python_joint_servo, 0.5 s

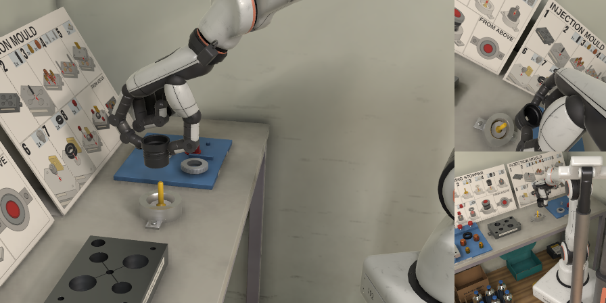R joints 38 -5 122 8 31 -29, 499 -283 98, 2 1 -100, 88 -48 1, 25, tips 23 34 155, 24 97 156, 9 64 89, -15 61 80, -31 60 72. Torso joints 364. Camera 578 710 542, -18 -89 -41, -98 19 2
arm.servo_j([0.667, -0.091, 2.136, 0.137, 0.535, -0.503])
arm.gripper.move(0.025)
arm.move_thumb(0.023, 0.034, 0.155)
arm.move_index(0.024, 0.097, 0.156)
arm.move_middle(0.009, 0.064, 0.089)
arm.move_ring(-0.015, 0.061, 0.080)
arm.move_little(-0.031, 0.060, 0.072)
torso.move(0.364)

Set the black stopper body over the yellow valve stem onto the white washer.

arm.servo_j([0.609, -0.136, 2.197, 0.109, 0.519, -0.428])
arm.gripper.move(0.010)
arm.move_thumb(0.024, 0.041, 0.153)
arm.move_index(0.025, 0.090, 0.154)
